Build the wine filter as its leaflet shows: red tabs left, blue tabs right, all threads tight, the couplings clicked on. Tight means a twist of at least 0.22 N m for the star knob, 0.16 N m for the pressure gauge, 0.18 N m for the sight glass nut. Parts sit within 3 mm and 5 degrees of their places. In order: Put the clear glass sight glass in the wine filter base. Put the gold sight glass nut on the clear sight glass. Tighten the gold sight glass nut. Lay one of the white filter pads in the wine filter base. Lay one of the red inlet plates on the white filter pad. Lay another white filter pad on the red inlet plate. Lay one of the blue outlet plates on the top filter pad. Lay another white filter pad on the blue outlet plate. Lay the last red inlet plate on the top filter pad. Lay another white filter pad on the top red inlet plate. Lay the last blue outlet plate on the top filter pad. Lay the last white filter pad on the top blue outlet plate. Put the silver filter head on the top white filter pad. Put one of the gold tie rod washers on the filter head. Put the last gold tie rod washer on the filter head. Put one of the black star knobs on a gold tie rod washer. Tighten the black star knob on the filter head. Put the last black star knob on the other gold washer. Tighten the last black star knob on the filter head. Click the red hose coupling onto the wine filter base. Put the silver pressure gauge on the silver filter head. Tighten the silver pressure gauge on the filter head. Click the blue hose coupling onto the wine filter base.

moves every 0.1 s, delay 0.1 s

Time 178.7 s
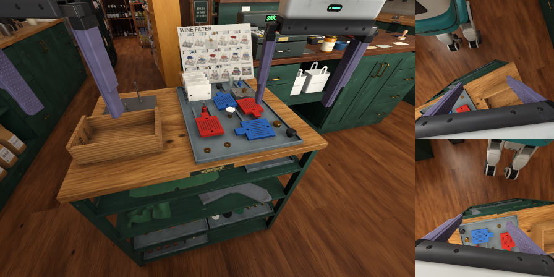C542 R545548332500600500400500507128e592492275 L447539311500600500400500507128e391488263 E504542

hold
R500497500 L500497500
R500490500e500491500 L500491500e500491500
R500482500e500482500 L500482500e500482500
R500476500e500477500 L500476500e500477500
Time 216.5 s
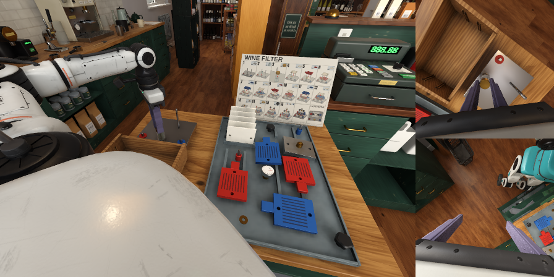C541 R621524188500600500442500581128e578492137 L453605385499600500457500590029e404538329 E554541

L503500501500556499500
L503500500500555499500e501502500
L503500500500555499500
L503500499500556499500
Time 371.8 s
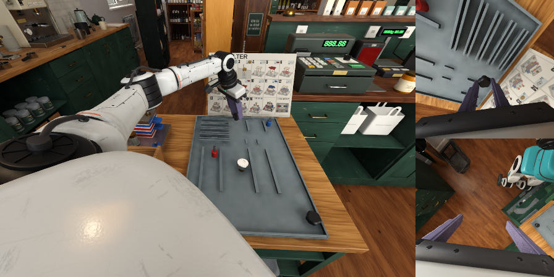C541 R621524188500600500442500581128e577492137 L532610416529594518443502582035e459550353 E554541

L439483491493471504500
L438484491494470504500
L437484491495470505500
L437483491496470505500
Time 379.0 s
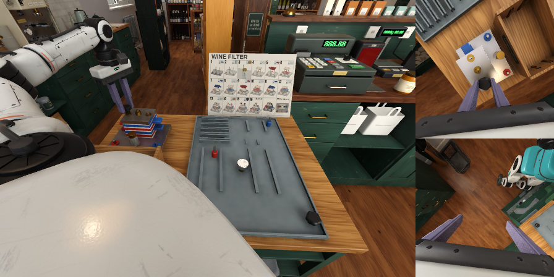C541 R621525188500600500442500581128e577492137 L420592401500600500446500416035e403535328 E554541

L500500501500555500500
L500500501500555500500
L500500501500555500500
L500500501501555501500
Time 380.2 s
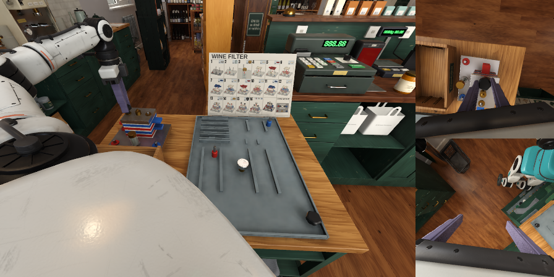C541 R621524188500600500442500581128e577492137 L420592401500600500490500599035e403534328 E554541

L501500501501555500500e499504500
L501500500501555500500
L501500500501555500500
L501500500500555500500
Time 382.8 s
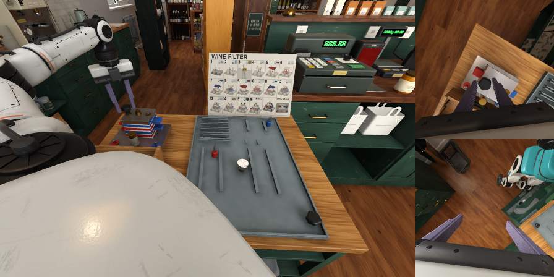C541 R621525188500600500442500581128e577492137 L420592401500600500577500564045e403535328 E554541

L500500500500445500500
L500500500500445500500
L500500500500445500500
L500500500500445500500e500504500
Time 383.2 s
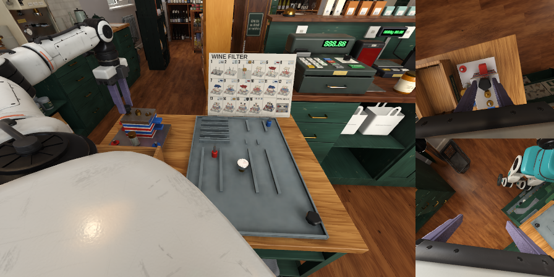C541 R621525188500600500442500581128e577492137 L420592401500600501505499600045e403534328 E554541

L500500500500445499500
L501500500500445499500
L500500500500445500500
L500500500500445500500
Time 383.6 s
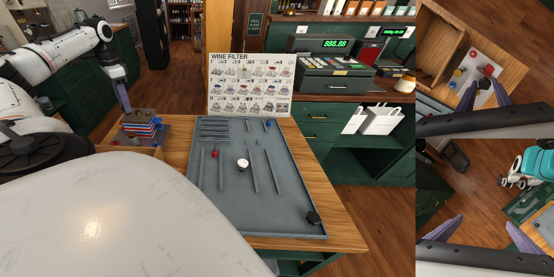C542 R621525188500600500442500581128e577492137 L420592401500600501429500571045e403535328 E554541

L500500500500445500500
L500500500500445500500
L500500500500445499500
L500500500500445499500e500504501
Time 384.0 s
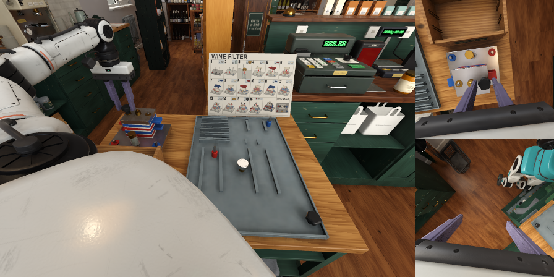C541 R621525188500600500442500581128e577492137 L420592401499600501400499496045e403534328 E554541

L500500500500445500500
L500500500500445500500
L500500499500445500500
L500500500500445499500
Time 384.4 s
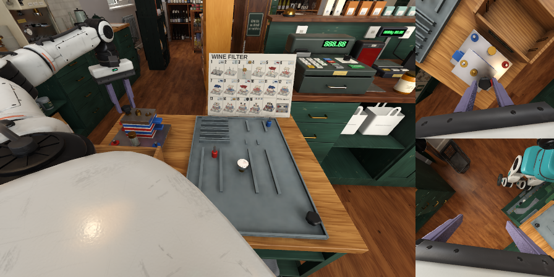C542 R621525188500600500442500581128e577492137 L420592401499600500435500424045e403535328 E554541

L500500500500445499500
L500500500500445500500
L500500500500445500500
L500500500501445500500e499504500
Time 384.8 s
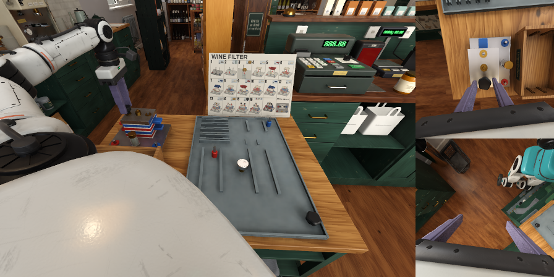C542 R621525188500600500442500581128e577492137 L420592401500600500513500401045e403534328 E554541

L500500500501445500500
L500500500500449500460
L500500500500468500460
L500500500500489500460
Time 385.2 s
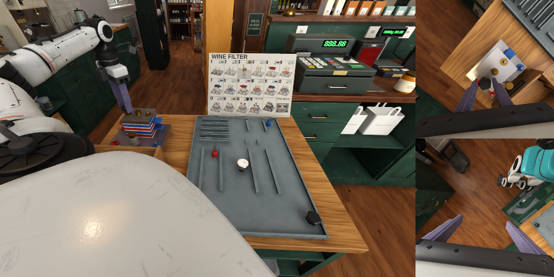C541 R621525188500600500442500581128e577492137 L420592401500600500580500441045e403535328 E554541

L500500500
hold
L500500501500500500490
L500500501500500500490
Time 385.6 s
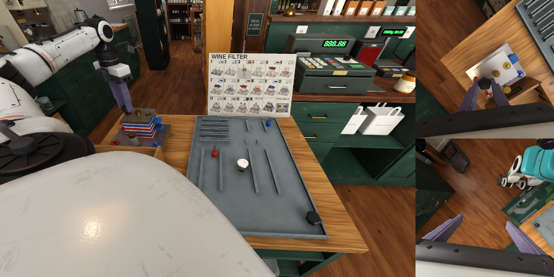C541 R621525188500600500442500581128e577492137 L420592401500600500586500449035e403535328 E554541

L500500500500500500490
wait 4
L500500501500523500500
L500500501500546500500
L500500500500554500500
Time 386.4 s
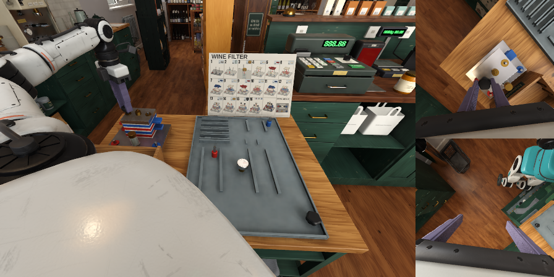C541 R621525188500600500442500581128e577492137 L420592401500600500572500430035e403535328 E554541

L500500500500555500500
L500500500500555500500
L500500500500555500500
L500500500500555500500e500503500
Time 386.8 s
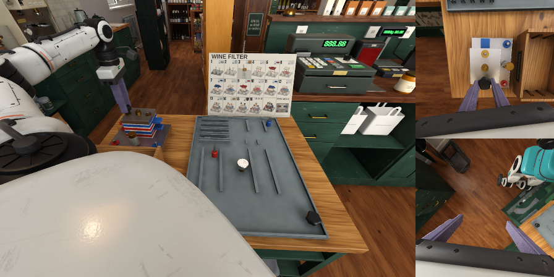C541 R621525188500600500442500581128e577492137 L420592401500600500498500400035e403534328 E554541

L500500500500555500500
L500500500500555501500
L500500500500555501500
L500500500500555500500
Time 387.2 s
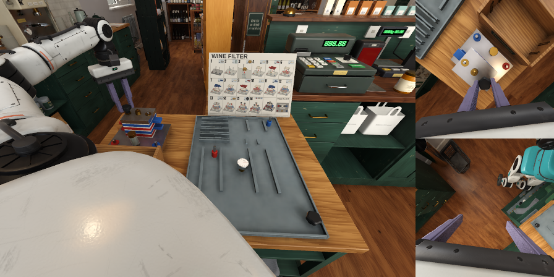C542 R621524188500600500442500581128e577492137 L420592401500600500425500434035e403534328 E554541

L500500500500556501500
L500500500500556501500
L500500500500555501500
L500500500500555501500e500502500
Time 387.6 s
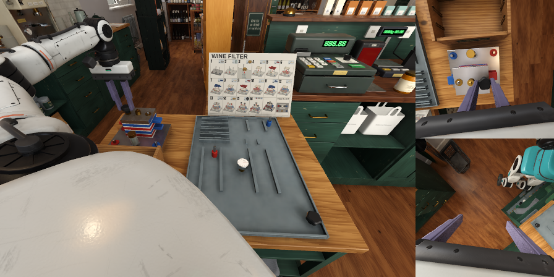C542 R621524188500600500442500581128e577492137 L420592401500600500401500511035e403534328 E554541

L499500500500555501500
L499500500500555501500
L499500500500555501500
L499500500500555501500
